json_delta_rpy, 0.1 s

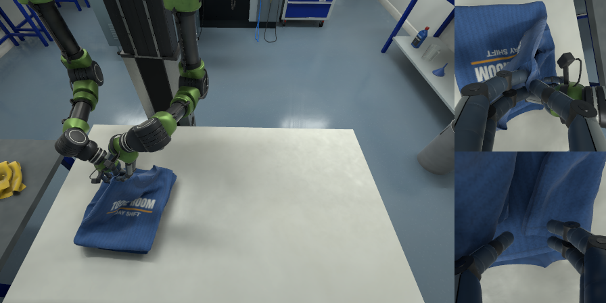R 398 -52 893, 6 0 -100, 0 -100 0, 41, tips 0 -29 146, 12 28 146, -12 28 147. L 445 28 1045, 27 -41 -87, -29 -90 33, 0, tips 0 8 143, 12 -11 145, -12 -6 146. Base. Camera 766 426 1677, -58 -6 -81, -11 99 0

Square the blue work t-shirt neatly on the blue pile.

{"right": {"position": {"x": 2.0, "y": -0.9, "z": -1.3}, "rotation": {"roll": -0.1, "pitch": 0.2, "yaw": -1.8}, "grip": 0.25, "thumb": {"thumb_x": 0.0, "thumb_y": 2.5, "thumb_z": 0.0}, "index": {"index_x": 0.0, "index_y": -2.0, "index_z": 0.0}, "middle": {"middle_x": 0.0, "middle_y": -2.4, "middle_z": 0.0}}}
